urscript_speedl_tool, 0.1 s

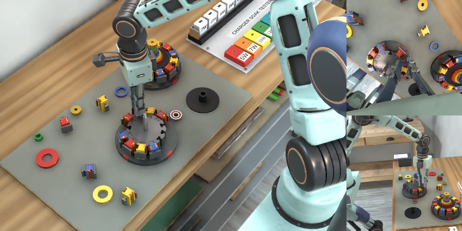R -90 1016 872, 0 100 -2, -35 2 94, 19. Base. Camera 1106, 0 77 64, 100 0 0

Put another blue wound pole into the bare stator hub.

speedl(in_tool([0.000, 0.001, 0.029, 0.00, 0.00, 0.00]), a=5)
rq_move(254)
set_base([0.000, 0.000, 0.00])
